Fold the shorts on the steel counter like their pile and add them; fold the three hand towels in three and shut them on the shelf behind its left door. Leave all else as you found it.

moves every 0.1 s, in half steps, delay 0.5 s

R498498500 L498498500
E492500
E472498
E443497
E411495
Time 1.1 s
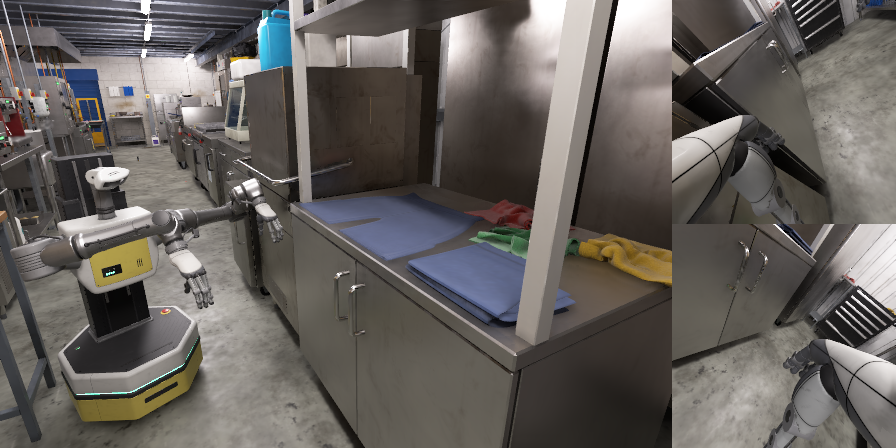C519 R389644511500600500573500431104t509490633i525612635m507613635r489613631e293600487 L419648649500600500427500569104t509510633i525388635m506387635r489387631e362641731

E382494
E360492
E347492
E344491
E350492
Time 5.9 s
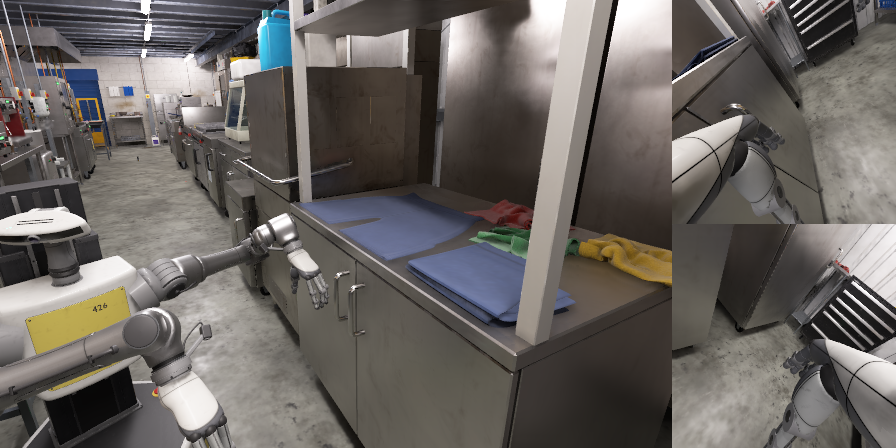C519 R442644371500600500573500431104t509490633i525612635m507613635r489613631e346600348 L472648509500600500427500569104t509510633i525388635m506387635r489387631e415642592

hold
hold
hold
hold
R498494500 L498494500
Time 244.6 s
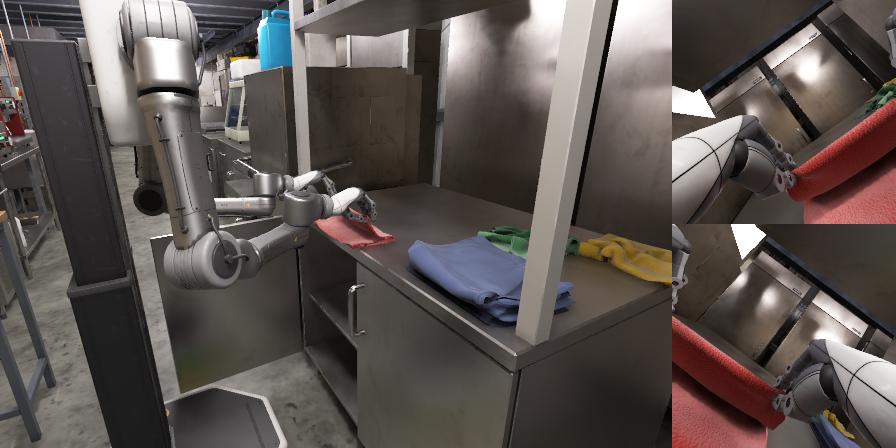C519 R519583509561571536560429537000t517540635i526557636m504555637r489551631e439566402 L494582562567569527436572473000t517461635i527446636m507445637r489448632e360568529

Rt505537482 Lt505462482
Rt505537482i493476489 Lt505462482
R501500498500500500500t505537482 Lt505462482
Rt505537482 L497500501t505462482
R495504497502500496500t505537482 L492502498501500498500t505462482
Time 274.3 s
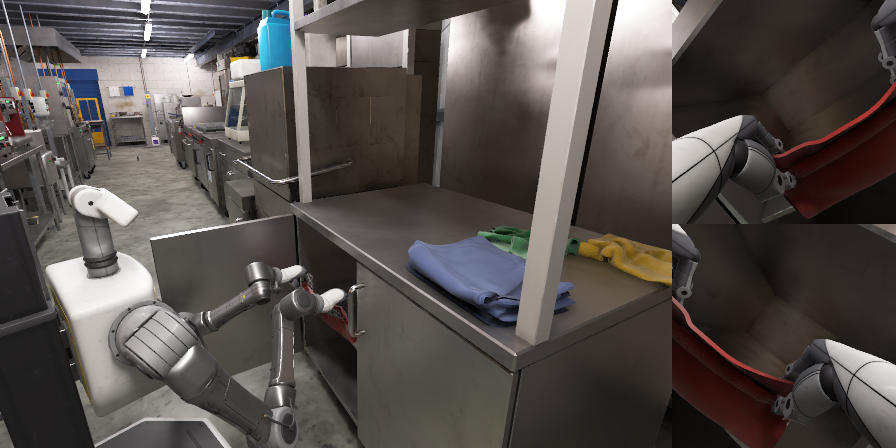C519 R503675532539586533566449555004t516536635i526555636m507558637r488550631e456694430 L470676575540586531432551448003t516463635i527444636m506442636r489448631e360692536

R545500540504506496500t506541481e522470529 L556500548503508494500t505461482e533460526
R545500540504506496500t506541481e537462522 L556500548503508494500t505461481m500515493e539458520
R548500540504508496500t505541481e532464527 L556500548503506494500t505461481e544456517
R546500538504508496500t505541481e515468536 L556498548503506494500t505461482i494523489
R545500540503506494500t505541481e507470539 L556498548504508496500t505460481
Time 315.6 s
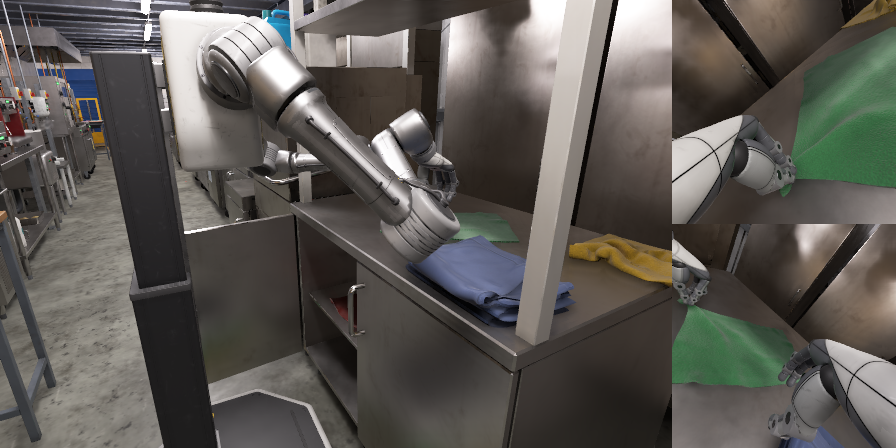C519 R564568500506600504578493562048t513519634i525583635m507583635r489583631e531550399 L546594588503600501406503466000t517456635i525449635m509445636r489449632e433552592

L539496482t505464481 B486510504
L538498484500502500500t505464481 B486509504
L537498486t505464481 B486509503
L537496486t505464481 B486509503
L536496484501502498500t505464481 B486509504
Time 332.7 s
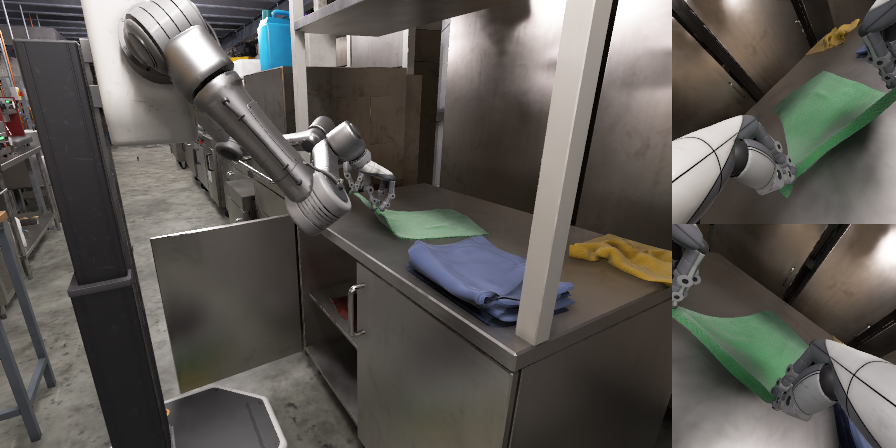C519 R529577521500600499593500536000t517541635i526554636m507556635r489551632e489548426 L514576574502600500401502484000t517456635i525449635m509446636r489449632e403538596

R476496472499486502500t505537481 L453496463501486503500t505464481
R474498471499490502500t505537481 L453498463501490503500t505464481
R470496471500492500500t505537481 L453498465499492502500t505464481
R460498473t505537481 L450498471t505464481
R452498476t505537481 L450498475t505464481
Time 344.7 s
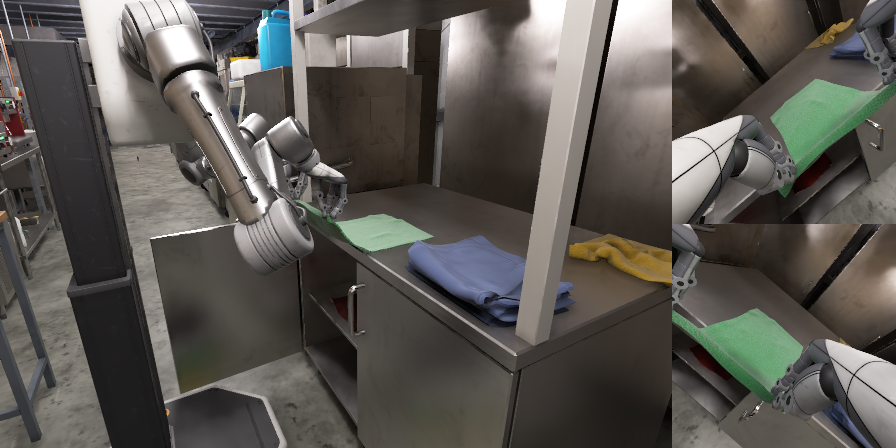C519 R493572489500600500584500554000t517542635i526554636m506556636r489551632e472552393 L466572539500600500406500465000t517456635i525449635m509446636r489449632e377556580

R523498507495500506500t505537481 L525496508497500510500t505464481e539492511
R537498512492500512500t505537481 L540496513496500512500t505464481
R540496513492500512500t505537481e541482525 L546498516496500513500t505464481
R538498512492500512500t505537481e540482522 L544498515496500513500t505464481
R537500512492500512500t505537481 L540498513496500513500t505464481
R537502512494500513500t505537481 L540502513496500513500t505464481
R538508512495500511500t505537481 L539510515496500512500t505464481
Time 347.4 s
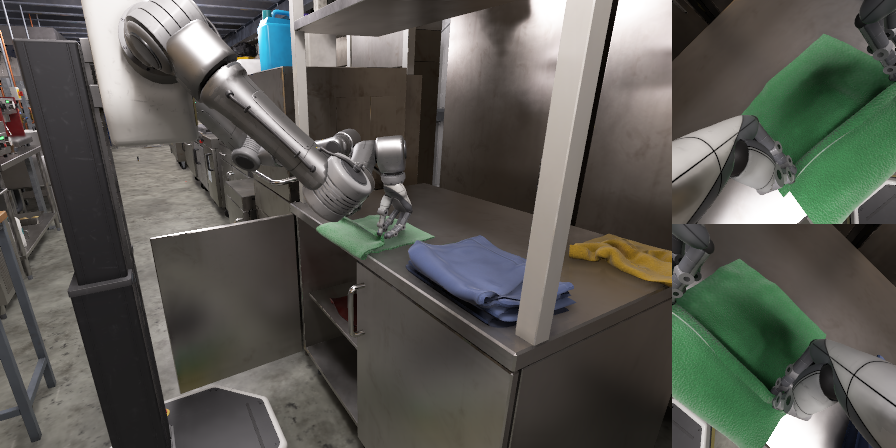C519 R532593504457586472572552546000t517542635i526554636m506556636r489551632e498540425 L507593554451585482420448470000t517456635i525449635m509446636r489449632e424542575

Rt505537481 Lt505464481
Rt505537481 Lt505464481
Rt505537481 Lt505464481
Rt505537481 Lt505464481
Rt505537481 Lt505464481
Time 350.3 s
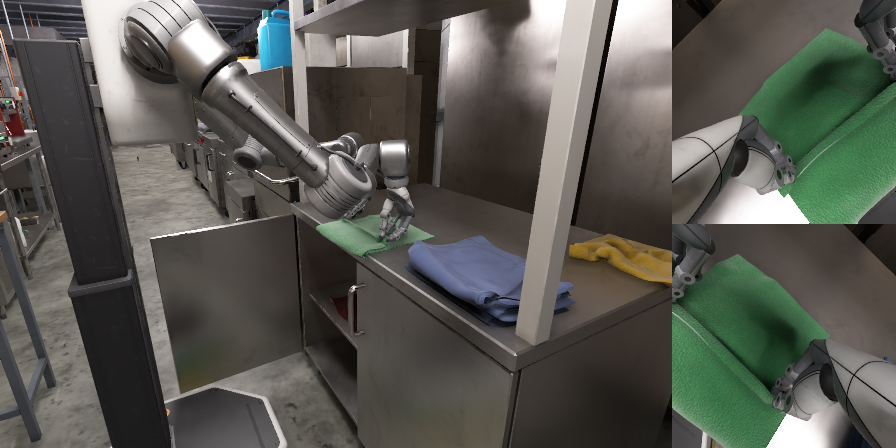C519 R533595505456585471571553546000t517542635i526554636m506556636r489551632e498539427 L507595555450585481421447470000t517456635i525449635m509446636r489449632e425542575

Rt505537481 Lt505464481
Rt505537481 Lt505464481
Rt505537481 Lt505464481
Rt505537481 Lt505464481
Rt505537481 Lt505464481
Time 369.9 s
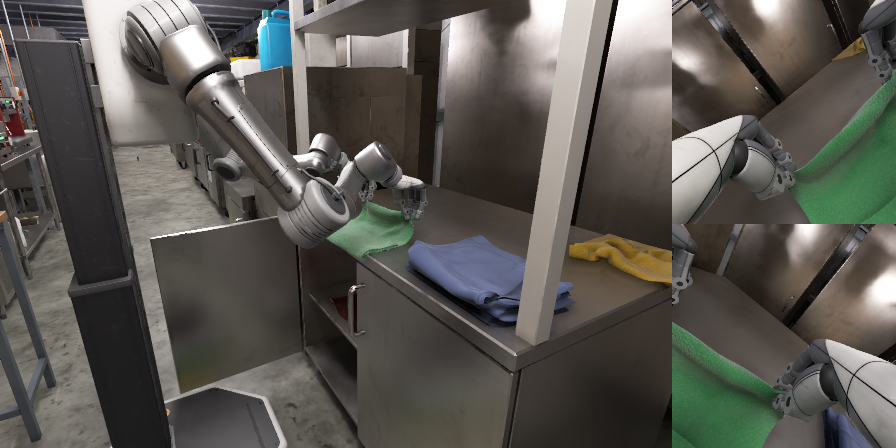C519 R551582513519597512582477553000t517540635i526556636m509556637r489551632e487549413 L523582563522597509409523465000t517460635i525445636m509444636r489449632e407552576

R461498480512500481500t505538482 L459498479509498478500t505463482i495521490e446522473
R461508480512502481500t505538482 L459508479508496479500t505463482e445520471
R459512479513504482500t505538482 L459514479508496479500t505463482
R459516479513504482500t505538482 L459516479510498480500t505462482
R461518480512502481500t505538482 L461518480510498480500t505462482
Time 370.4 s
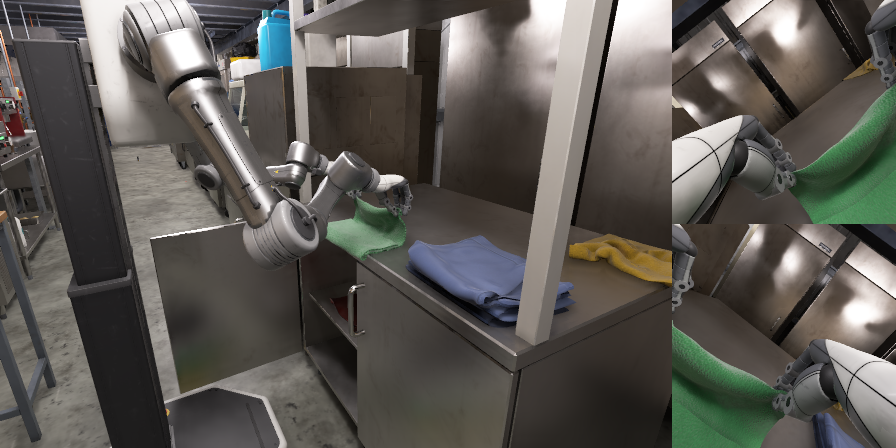C519 R541577508537590524575456549000t517541635i526556636m510556637r489551632e473555403 L514577558541590517417544466000t517460635i525445636m509444636r489449632e392558572

R461520480512502481500t505538481e414520497 L462520481507498481500t505462482
R462524481512504481500t505538481i494477489e416516503 L464524482507496481500t505462482
R468530484511504483500t505538481 L468530484509496482500t505463482
R469536487508502484500t505538481 L470534485508498484500t505463482
R470538487508502484500t505538481 L471536486508498484500t505463482
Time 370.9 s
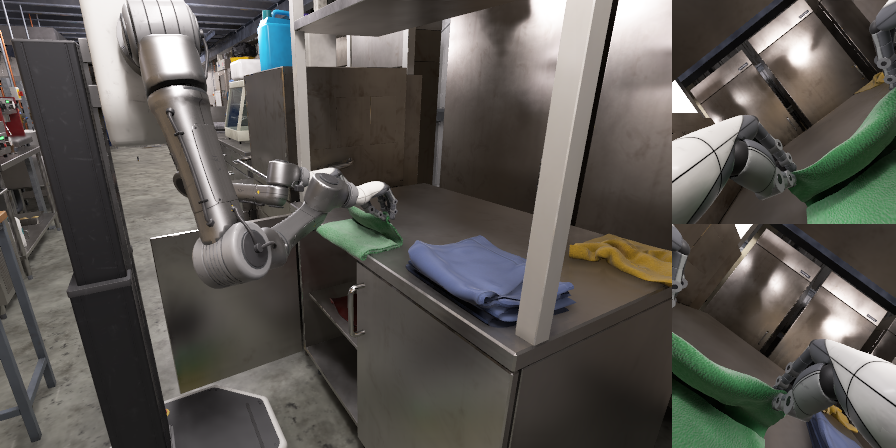C519 R531579503551579532568439542000t517541635i526557636m510557638r489551632e453562398 L504579553556579526428561468000t517460635i525445636m509444637r489449632e377563564

R471536486510502485500t505538481 L471534486508498484500t505463482
R470534485509502487500t505538481 L470532483507498486500t505463482
R473526487507500490500t505538481 L474526485505500489500t505463482
R484512492t505538481 L484512492t505463482
Rt505538481 L494502499t505463482
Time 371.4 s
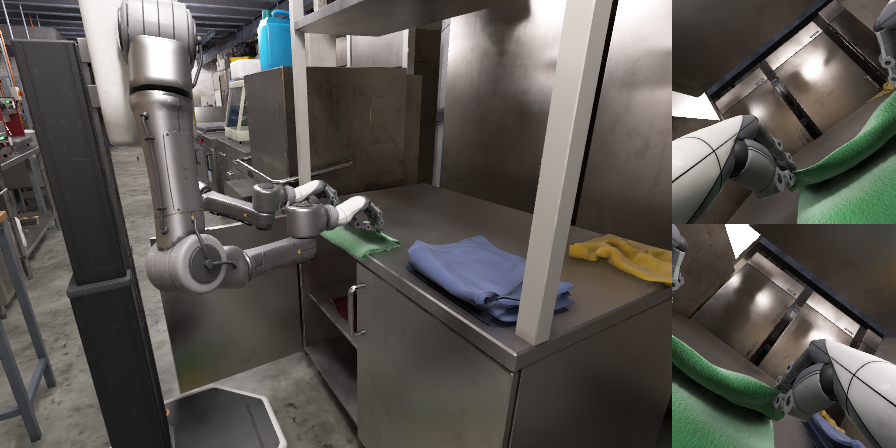C519 R523586499564567537558426534000t517541635i525557636m510557638r489551632e434565397 L495586548567567533440574471000t517460635i525445636m509444637r489449632e367565558

Rt505538481 Lt505463482
Rt505538481 Lt505463482
Rt505538481 Lt505463482
Rt505538481 Lt505463482
Rt505538481 L499500502t505463482
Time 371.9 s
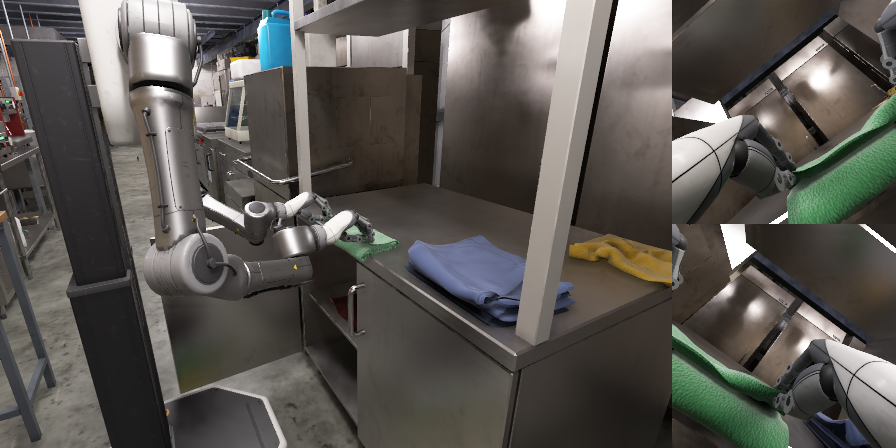C519 R517592496570559540551419529000t517541635i525557636m510557638r489551632e436563391 L490592545572558537448581474000t517460635i525445636m509443637r489449632e364565558

Rt505538481 Lt505463482
Rt505538481 Lt505463482
Rt505538481 Lt505463482
Rt505538481 Lt505463482
Rt505538481 Lt505463482
R495498497t505538481 Lt505463482
R489500495501500498500t505538481 L496498498t505463482
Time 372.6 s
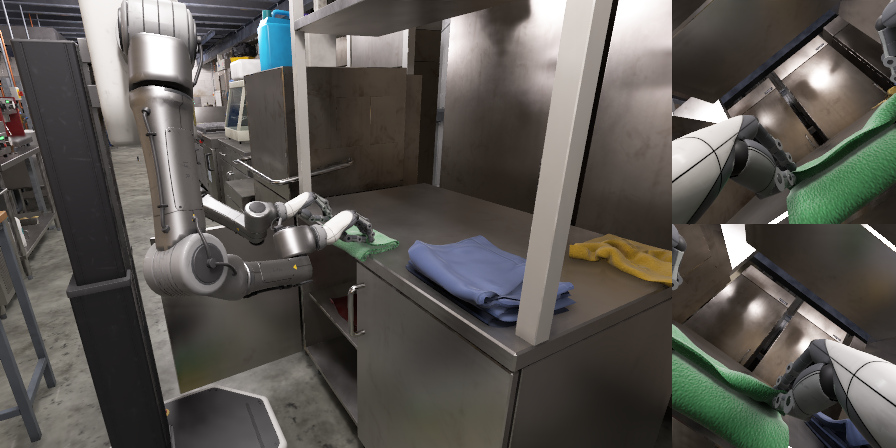C519 R518592496570559540551419529000t517541635i525557636m510557638r489551632e436563391 L490592546572559537448581474000t517460635i525445636m509443637r489449632e364565559

R486500493t505538481 L495498497t505463482
R487500491t505538481 L493498496t505463482
R491498496t505538481 Lt505463482
Rt505538481 Lt505463482
Rt505538481 Lt505463482
Rt505538481 Lt505463482
Rt505538481 Lt505463482
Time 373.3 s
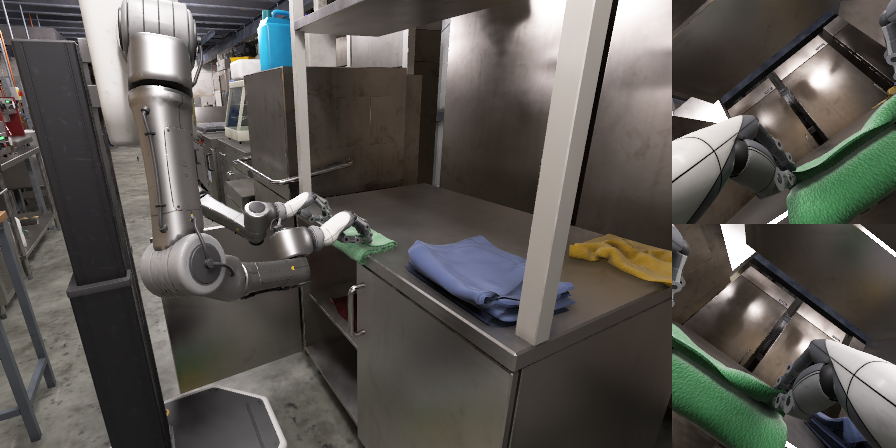C519 R516592495571559540551419529000t517541635i525557636m510557638r489551632e435563390 L490592546572559537448581474000t517460635i525445636m509443637r489449632e364565558

Rt505538481 Lt505463482
Rt505538481 Lt505463482
Rt504532485i496481492m496487493r500503500 Lt504468485i495518492m496512494r500497500
Rt501514494i499497498m497499497r500508500 Lt501486494i499501499m497501497r500488501
Rt499494499i501504498m498511498r500517500 Lt499505499i498492499m498488500r500484501
Rt498488499i503512499m500512499r500514500 Lt498511500i499484501m500485500r500484499
Rt498486500i502515499m499514498r500508499 Lt498515501i499481500m500486499r500489499
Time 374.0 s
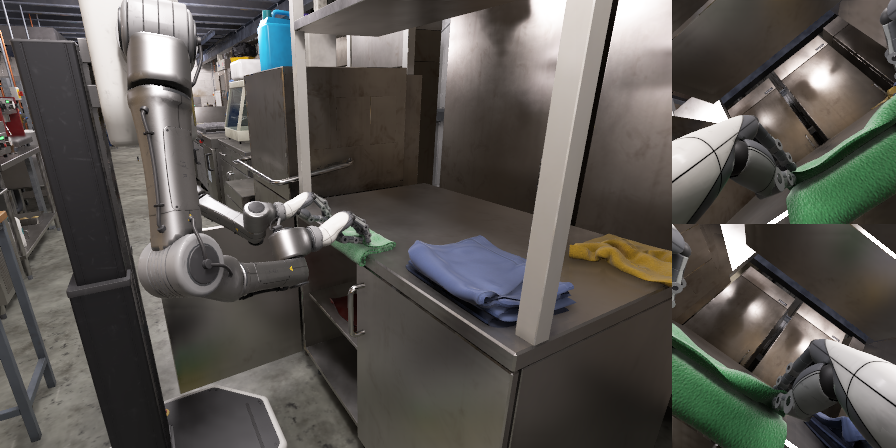C519 R515592495571559540551419529000t517541635i525557636m510557638r489551632e435563390 L490592545572559537448581474000t517460635i525445636m509443637r489449632e364565558

Ri501511500m499507499r500507500 Lt499509501i500490500m500494499
Rt500498501i501503500r500505500 Lt500502500i500498499m500499499
Rt500501500i500499500
Ri500498500m500499500
Li500501500
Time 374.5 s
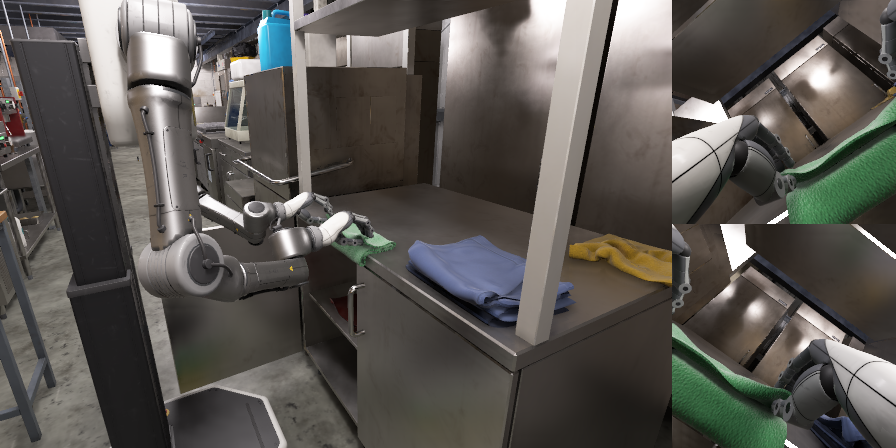C519 R515592495571559540551419529018t516533634i524567635m507568636r489567632e435563390 L490592545572559537448581474018t516466634i525433636m507430636r489431632e364565558

hold
hold
hold
hold
hold
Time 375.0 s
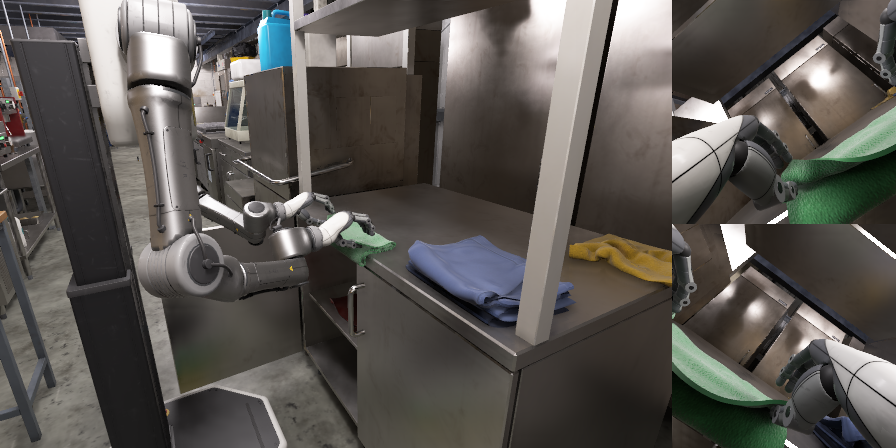C519 R515592495571559540551419529027t515529634i525572635m506572635r489573631e435563390 L490592545572559537448581474027t515471634i525428636m507428635r489427631e364565558

R487496494t500497500i500503500m500503500r500503500 L487496496t500502500i500498500m500498500r500498500
R477494488t499494500i500506500m500506500r500506500 L478492491498500499500t499505500i500494500m500495500r500495500
R471492486t499491500i500509500m500509500r500509500 L472490488t499509500i500491500m500492500r500492500
R471490486t498490500i500510500m500510500r500510500 L473492487t498510500i500490500m500490500r500490500
R473492487t498489500i500511500m500511500r500511500 L473494487t498511500i500490500m500489500r500489500
R473494487t498491500i500509500m500509500r500509500 L475494487t498510500i500490500m500490500r500490500
R474496489499500502500t499494500r500506500 L473496487499500502500
R471496490 L474496485
R470496489499500502500e471496490 L475496483499500502500
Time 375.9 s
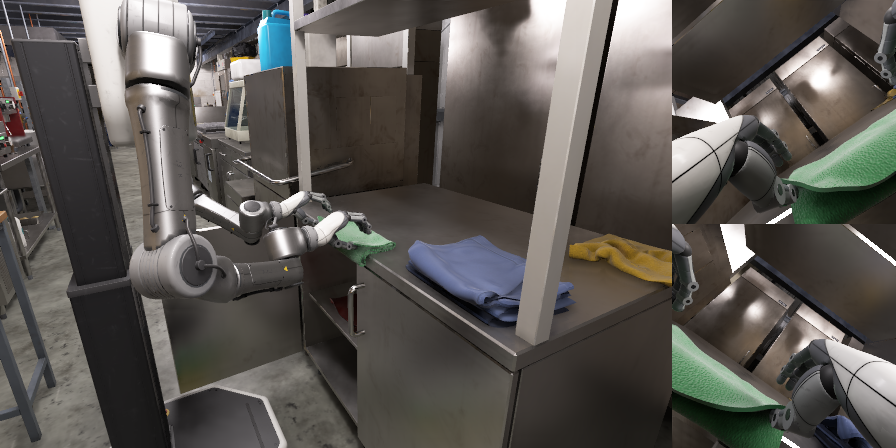C519 R511591493571559540551419529039t514523634i525578635m506578635r489579631e432562387 L486591544572559536448581473038t514476634i525422636m507422635r489422632e360564558

R471496490499500502500 L475496483498500504500
R471496490498500504500 L474496485
R474498489 L476498486499500502500
R483498494 L485498490
hold
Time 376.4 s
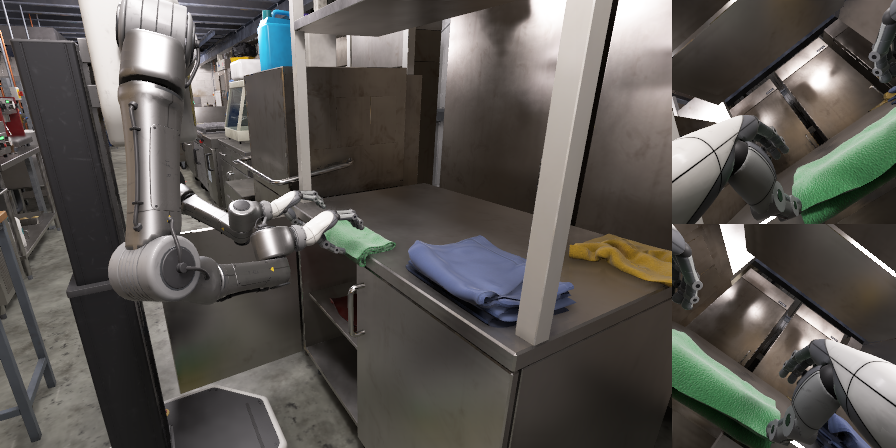C519 R504590490570560539552420529063t512511634i525590635m506590635r489591631e426561383 L479590540572560536447580473064t512489634i525409636m507409635r489409632e354564556

hold
hold
hold
R500508500t500499500i500501500m500501500r500501500 L499508497t500501500i500499500m500498500r500498500
R501520498t499496500i500505500m500505500r500504500 L502518496t499505500i500495500m500495500r500495500
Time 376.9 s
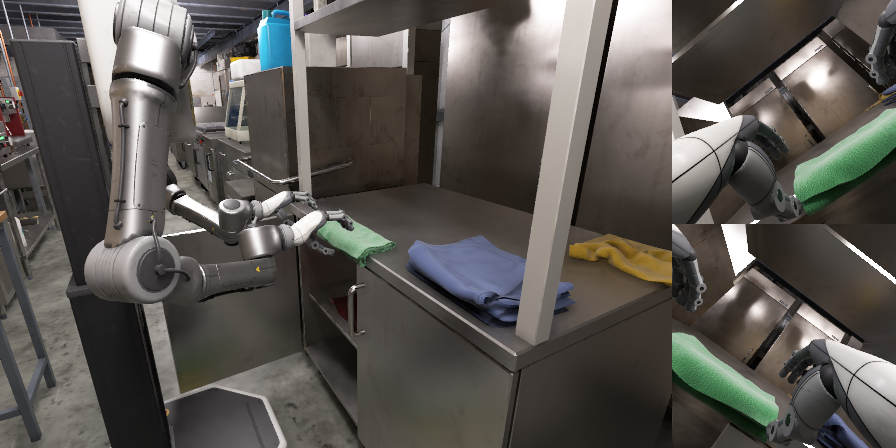C519 R498590487569561539553421530064t512511634i525590635m506590635r489592631e420560381 L473590537571561535445579472064t512489634i525409636m507409635r489409632e350563554

R503524499t499493500i500508500m500508501r500508500 L504524497t499508500i500492500m500492501r500492500
R503524499t499493500 L504524497m500494500
R503522499m500504500 L504524497
R503522499 L504524497
R504522500 L505522498
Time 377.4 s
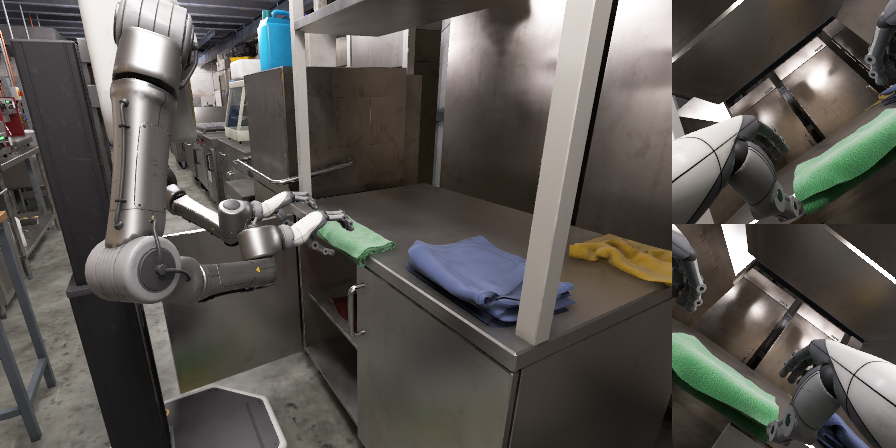C519 R498591488569561539553421530064t512511634i525591635m506591635r489592631e421560381 L474591536571561535445579472065t512489634i525409636m507409635r489408632e350563554

R507520504 L506518501
R511518505 L511516505
R514516507 L514516507
R516514508 L516516508
R515514510 L516514508501502503500
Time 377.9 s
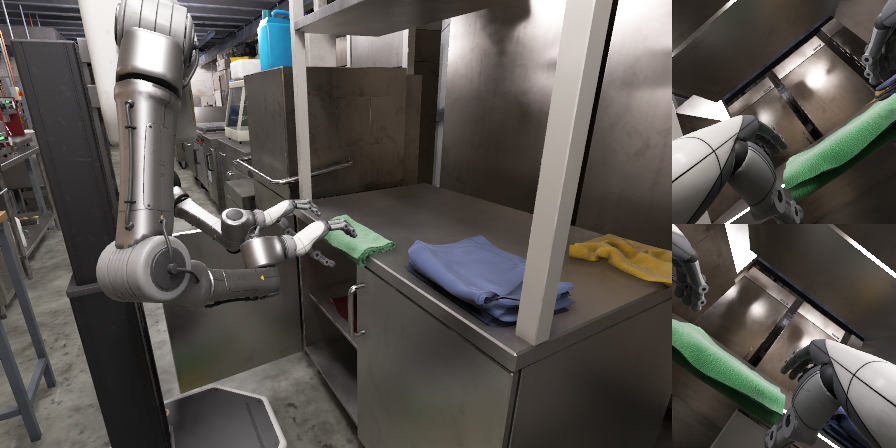C519 R499597487569561539553421530080t511503634i525598635m506599635r488600631e424560382 L475597536571561535445579472080t511497634i525401636m507401635r489400632e353564553

R515512510 L516510508
R516508508 L515508510500500500500
R518504509 L517504511
R521500511 L520500510
R521498511 L521498511
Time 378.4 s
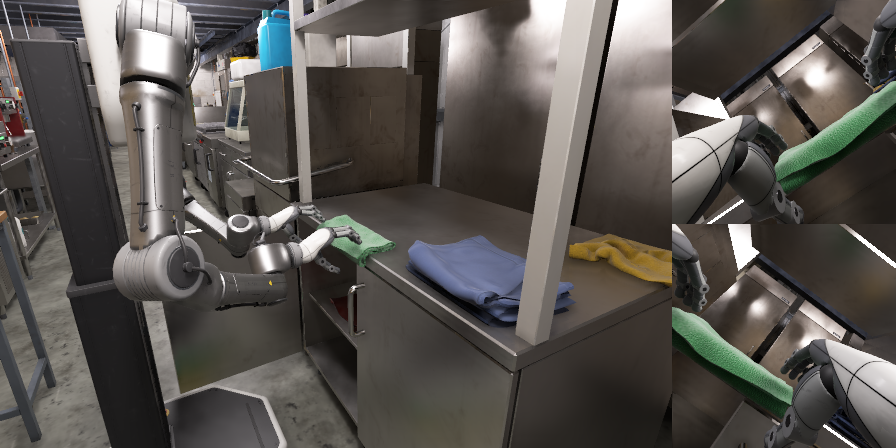C519 R503602489569561539553421530080t511502634i525598635m506599635r488600631e429561385 L479603537571561535445579472080t511497634i525401636m507401635r489400632e358565554

R520496510 L521498511
R520496510 L520498510
R520498510 L520496510
R519498512 L521496511
R519498512 L520498510
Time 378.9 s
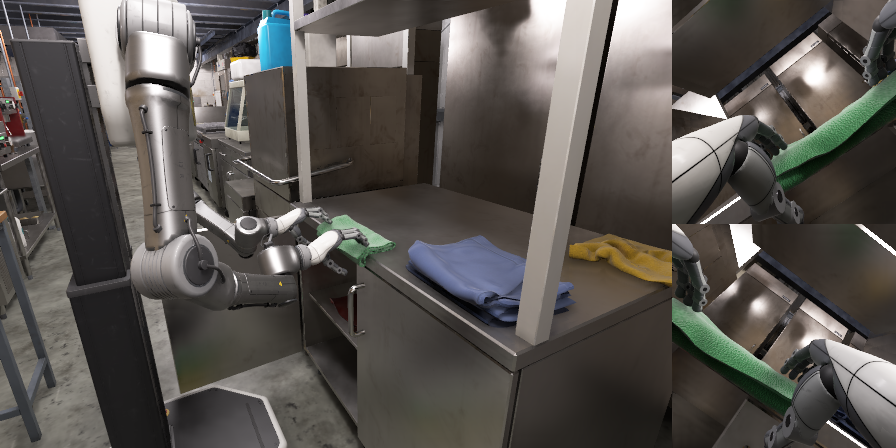C519 R508605492569561539553421530080t511502634i525598635m506599635r488600631e433563389 L484605540571562535445579473080t511497634i525401636m507401635r489400632e362565555

R513498506 L511498505
hold
L497498501
hold
hold
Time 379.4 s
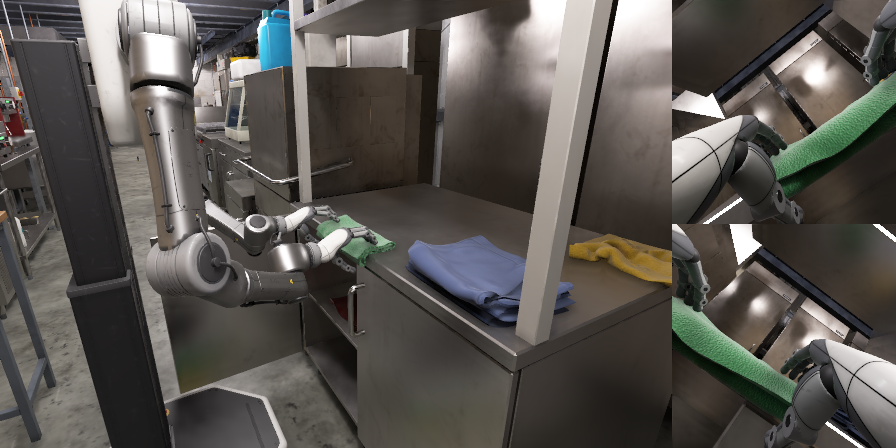C519 R514605495569561539553421530080t511502634i525598635m506599635r488600631e437563392 L490604543571562535445579473080t511497634i525401636m507401635r489400632e367566556

hold
R498496499t500502500i500496500m500497500r500497500e493502501 L498498499t500499500i500503500m500504500r500503500
R496494498t501503500i500495500m500495500r500495500 L496494498t500497500i500504500m500505500r500504500
R495494497t501504500i500495500m500495500r500495500 L495494497i500504500m500505500r500504500
R496494498t501504500i500495500m500495500r500495500 L495494497i500504500m500505500r500504500
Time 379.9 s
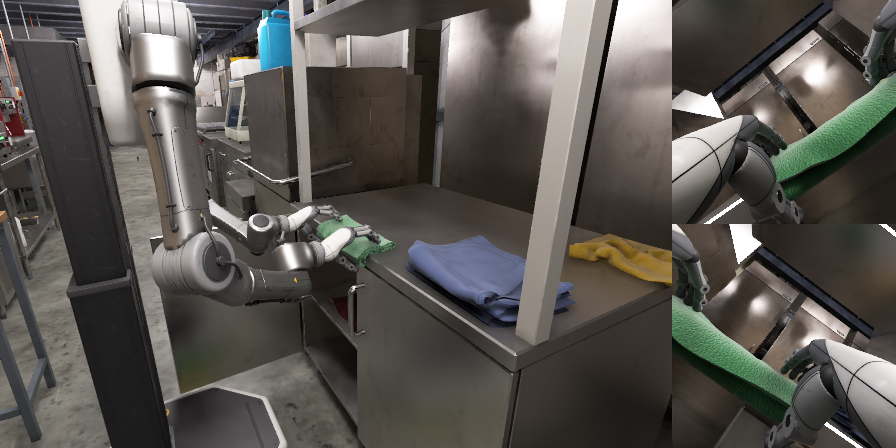C519 R516605496569561539553421530080t511502634i525598635m506599635r488600631e439564393 L492604544571562535445579473080t511497634i525401636m507401635r489400632e369566556

R496494498t501504500i500495500m500495500r500495500 L496494498t500497500i500504500m500505500r500505500
R496494500t501504500i500495500m500495500r500495500 L496494498i500504500m500505500
R496494500t501504500i500495500m500495500r500495500 L496494498t500497500i500504500m500505500r500505500
R496494498t501504500i500495500m500495500r500495500 L496494498t500497500i500505500m500505500r500505500
R496494498t501504500i500495500m500495500r500495500 L496494498t501497500i500505500m500505500r500505500
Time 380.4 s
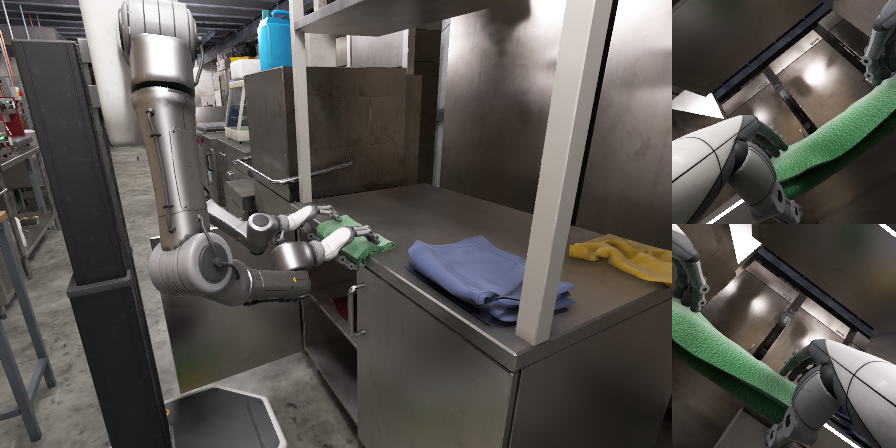C519 R515604495569561539553421530073t511505634i525594635m506595635r489595631e437564392 L491604543570562535445579473074t511495634i525405636m507406635r489404632e368566556

R496492498t501504500i500495500m500495500r500495500 L496494498t501497500i500505500m500505500r500505500
R496492498t501505500i500495500m500495500r500495500 L496494500t501497500i500505500m500505500r500505500
R496494498t501505500i500495500m500495500r500495500 L494494499t501496500i500505500m500505500r500505500
R496494498t501505500i500495500m500495500r500495500 L495494497t501496500i500506500m500505500r500506500
R495494497501500503500t501504500i500495500m500495500r500495500 L496494498t501495500i500506500m500505500r500506500
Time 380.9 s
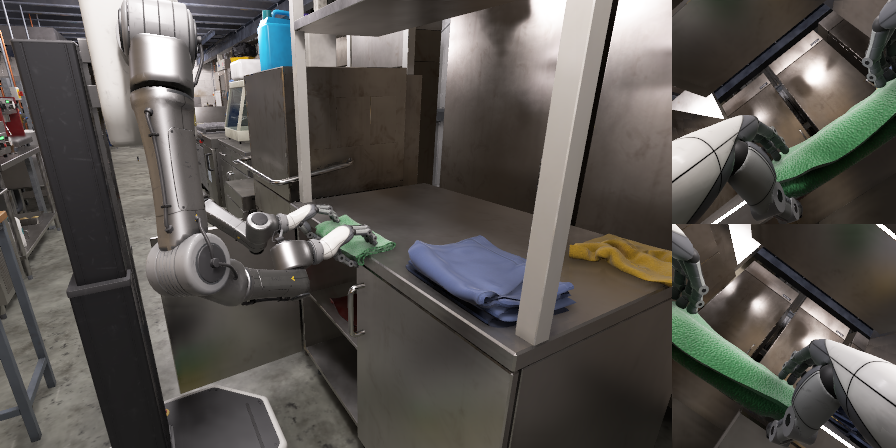C519 R515603495569561539553421530059t512511634i525585635m506587635r489587631e437564392 L491603543570562535445579472063t512492634i525411636m507414635r489412632e367566556

R495494497t501504500i500495500m500495500r500495500 L496494498t501495500i500506500m500505500r500506500
R496494498500500500500t501504500i500495500m500495500r500495500 L496494498t501495500i500506500m500505500r500506500
R496494498t501505500i500495500m500495500r500495500 L496494498t501494500i500506500m500505500r500506500
R496494498t501504500i500495500m500495500r500495500 L496494498t501494500i500506500m500505500r500506500
R496494498t501504500i500495500m500495500r500495500 L495494497t501494500i500506500m500505500r500506500
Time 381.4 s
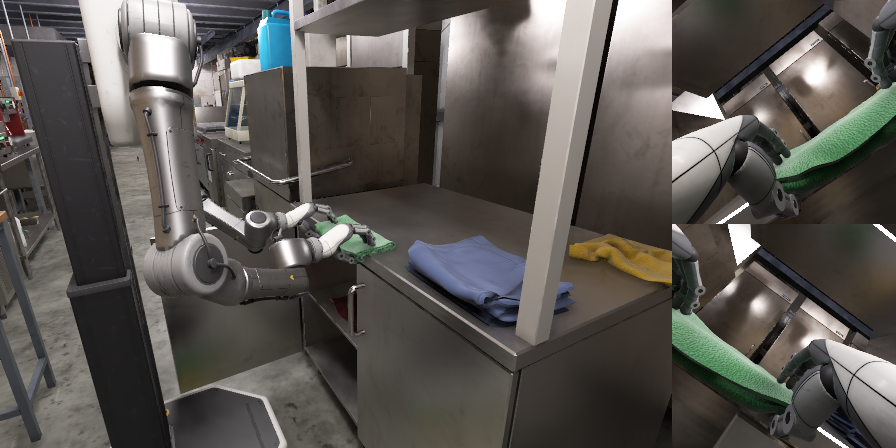C519 R514601495569561539553421530044t513518634i525577635m506579635r489579631e436564391 L490601543570562535445579473050t512486634i525420636m507422635r489420632e366566556

R496494498t501504500i500495500m500495500r500495500 L496494498t501494500i500506500m500505500r500506500
R496494498t501505500i500494500m500495500r500495500 L496494498t501494500i500506500m500505500r500506500e502498505
R496494500t501505500i500494500m500495500r500495500 L496494498t501494500i500506500m500505500r500506500
R496494500t501505500i500494500m500494500r500495500 L496494498t501494500i500507500m500506500r500506500
R496494498t501505500i499493499m500494499r500494500 L496494500t501494500i499507500m500506500r500506499
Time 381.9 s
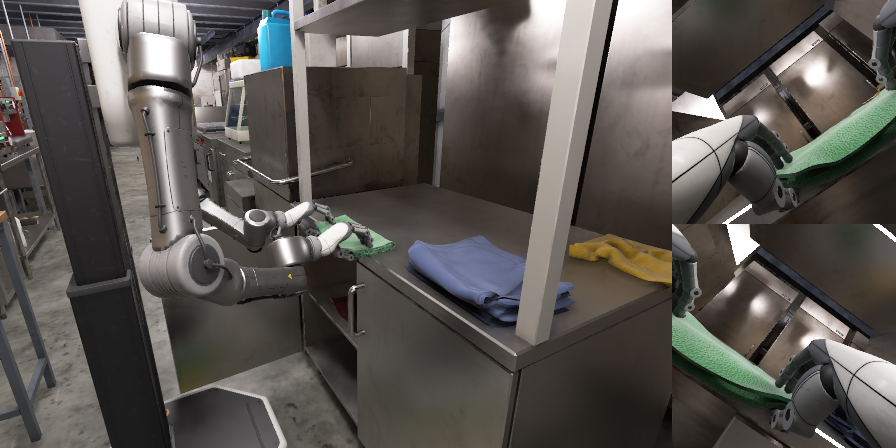C519 R514600494568562539554422530029t514525634i525569636m506571635r489571631e435563390 L490600542570562535445579473032t514478634i525430636m507430635r489430632e365566556

Rt501505500i499493499m500494499r500494500 L496496500t501494500i499508499m500506499r500506499
R498496499t501506500i499493499m500494499r500494500 Lt501493500i500508498m500507499r500506500
Rt501507500i500493499m500494499r500494500 Lt501492499i500507498m500507499r500505500
Rt500502499i500492498m500493499r500494499 Lt501497499m500508499r500504500
Ri499496499m500493499 Lt501492498i498503499m499504498
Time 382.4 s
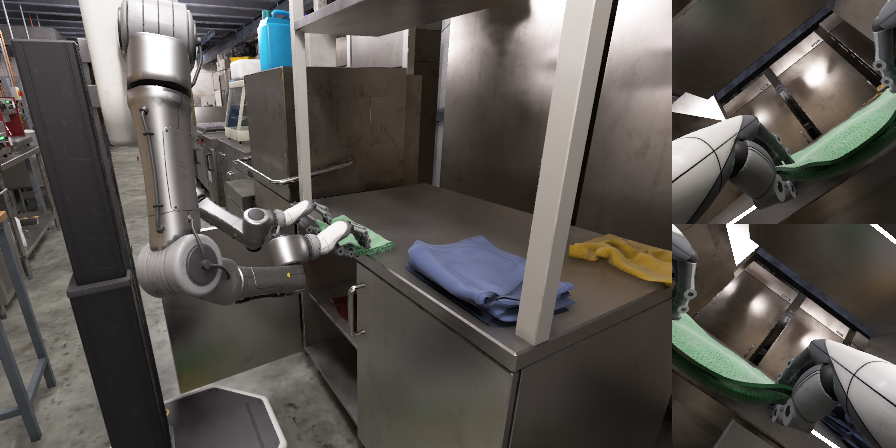C519 R513599494568562539554422530016t515531634i525561636m506563636r489563632e434563390 L489599542570562535445579473016t515470634i525439636m507437636r489439632e365565556

Rt501506499i498496499 Lt503477494i497510496m499507496
Rt503522494i497490496m500495496 Lt504465488i495517493m499510494
Rt504535488i496483492m499492494 Lt505459482i494521490m499514492
Rt505541483i494478490m499488493 Lt505460482i493521490
Rt505539483 Lt505460482i493521490m498515492
